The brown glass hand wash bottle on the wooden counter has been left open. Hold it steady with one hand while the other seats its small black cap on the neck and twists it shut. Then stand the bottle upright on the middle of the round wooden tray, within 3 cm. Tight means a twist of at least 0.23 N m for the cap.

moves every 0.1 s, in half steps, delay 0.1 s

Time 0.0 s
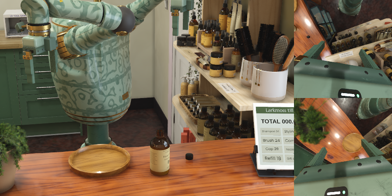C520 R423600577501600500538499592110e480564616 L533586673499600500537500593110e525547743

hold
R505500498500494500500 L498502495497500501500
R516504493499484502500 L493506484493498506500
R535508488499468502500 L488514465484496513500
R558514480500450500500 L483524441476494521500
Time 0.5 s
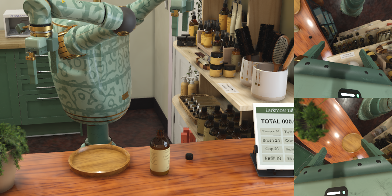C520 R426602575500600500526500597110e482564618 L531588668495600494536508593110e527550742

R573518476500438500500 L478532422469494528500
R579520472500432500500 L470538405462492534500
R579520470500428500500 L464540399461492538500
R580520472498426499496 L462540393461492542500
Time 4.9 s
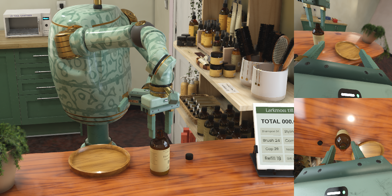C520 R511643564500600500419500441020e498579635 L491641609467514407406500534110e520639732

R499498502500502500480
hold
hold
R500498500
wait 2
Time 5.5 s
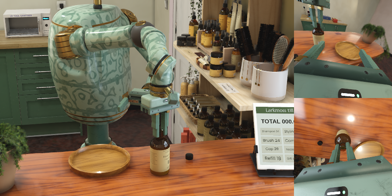C520 R511643564500600500419500442019e498579635 L490641609467514407406500534110e520639732

hold
R497488503
R493476508501498498500
R483460519500496500500
R471450534500492500500
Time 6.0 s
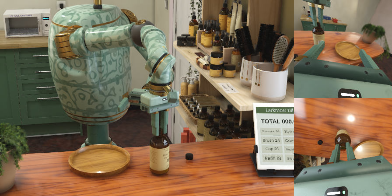C520 R510640564500600500419500441019e498576637 L491642609467514407406500534110e520639732

R455460553500486500500e502446553
R437476569500480500500
R430486575500476500500
R431488578502476501500
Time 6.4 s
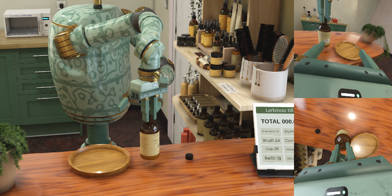C520 R499633577501600500427500432019e499565651 L491641609467514407406500534110e520638732

R440488579501478503500 L497500497
R450490579501482503500 L496502490
R473492576502488501500e474446558 L495502485
R495494569500492500500e449414546 L494504482
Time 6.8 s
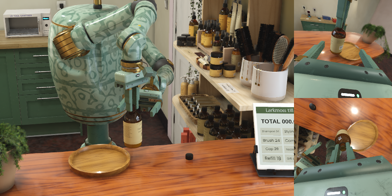C520 R487631593500600500438500422019e496556665 L490642608466514407406500534110e518638730

R509496562e440412536 L492504482
R516496556e446430527 L492502484
R515496543e458454517 L495504485
R510496528e475474509 L496502488
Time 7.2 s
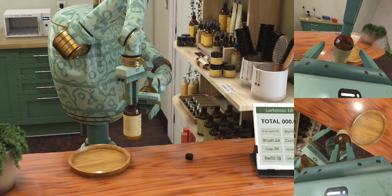C520 R489631606500600499440499420019e485541671 L488643604466514407406500534110e515636726

R505496515e486486503 L497502492
R502496505
hold
L499498502500500500460
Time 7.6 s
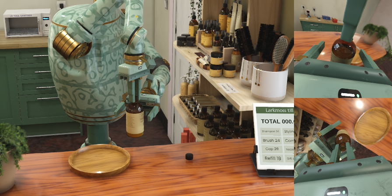C520 R491631609500600500440500420019e484540672 L488643602467514407406500534110e514636725

L502498501500500500460
L500500500500500500460
L499498502500500500460
L499498502500500500490
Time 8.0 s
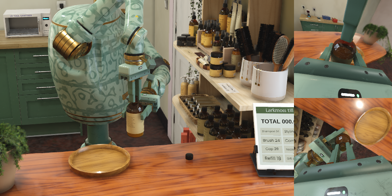C520 R491631609500600500440500420019e484540672 L488643602467514407406500534058e514636725

L499498502500500500490
L499500502500500500490
hold
hold
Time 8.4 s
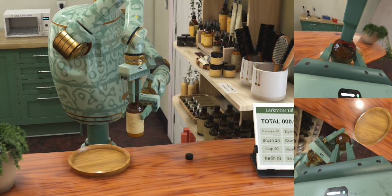C520 R491631609500600500440500420019e484540672 L488643602466514407406500534058e514636725

hold
hold
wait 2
L499498502
hold
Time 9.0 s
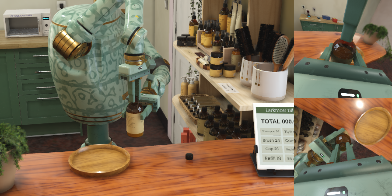C520 R491631609500600500440500420019e484540672 L488643602466514407406500534058e514636725

hold
R498500499498500499530
hold
R499498502
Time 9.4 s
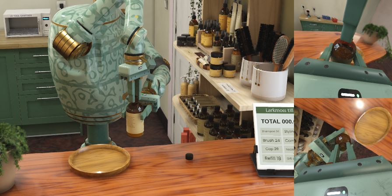C520 R491631609500600500440500420049e484540672 L488643602466514407406500534058e515636726

R499498502500500500500 L497496501
R499494502
R499484502
R505470498
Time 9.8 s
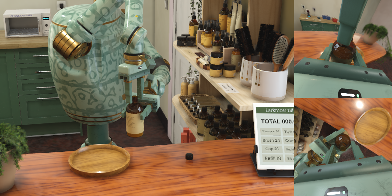C520 R491630609500600500440500420049e483539673 L488643602467514407406500534058e515636726

R516454493500498500500
R540458482500490500500
R567482467500482500500
R584508459500480500500e524522447
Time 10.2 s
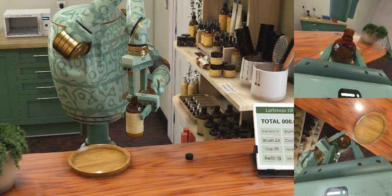C520 R497622606500600500445500417049e483539670 L488643602467514407406500534058e515636726

R587522456500480500500e529530440
R584536459500482500503e532540442
R577552465500484500500
R565566468499486497505
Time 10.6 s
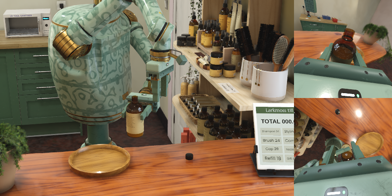C520 R516628596499600501457500410052e490548657 L488643602467514407406500534058e515636726

R557578472499490497500
R551586476498492499503
R548590478498494499500e534582471
R540584482499496497500e532586479
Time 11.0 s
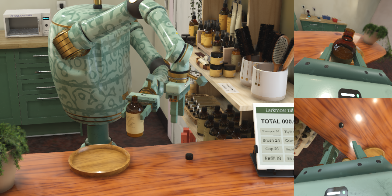C520 R528646590499600500464500407057e498564648 L488643602467514407406500534058e515636726

R535574484499496497500e525580482
R526556489499496497500
R516538493
R508520497499498497503
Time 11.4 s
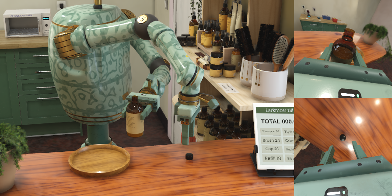C520 R535660587499600500466500406057e501577644 L488643602467514407406500534058e515636726

hold
hold
hold
hold
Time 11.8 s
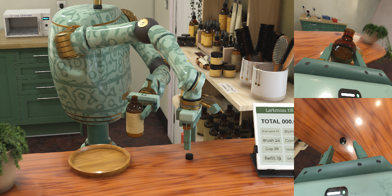C520 R536662587500600500467500406060e501577644 L488643602467514407406500534058e515636726

hold
R500506500500500500497
R499516502500500500491e505518504
R499530502
R499540502
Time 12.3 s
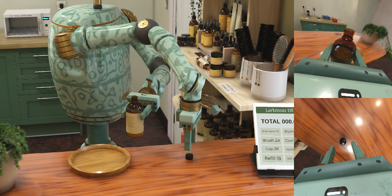C520 R536665587500600500467500406051e502581644 L488643602467514407406500534058e515636726

R497536501
R497528501
R500520500
R499514502
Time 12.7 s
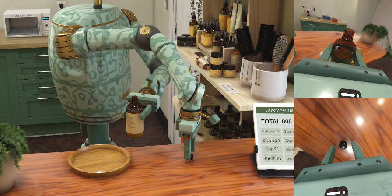C520 R536672587500600500467500406051e502585643 L488643602467514407406500534058e515636726

R499506502e503514508
R499502502
hold
hold
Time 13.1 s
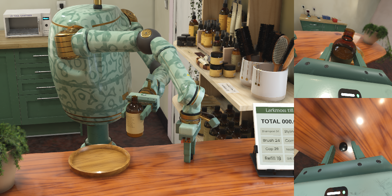C520 R536674587500600500467500406051e503587644 L488643602466514407406500534058e515636726

R498498499500500500460
R498498499500500500460
R499498502500500500460
hold
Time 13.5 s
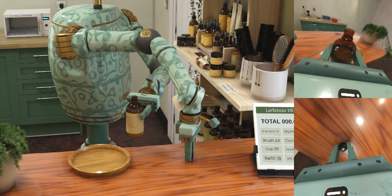C520 R536674587500600500467500406024e503587644 L488643602467514407406500534058e515636726

hold
hold
R497490501
R497478503
R492458503
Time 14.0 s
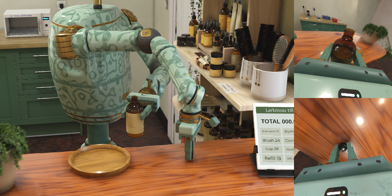C520 R535672587500600500467500406024e503586644 L488643602466514407406500534058e515636726

R486438507499496502500
R475422514500490504500
R465416518501484507500
R459412522503480508500
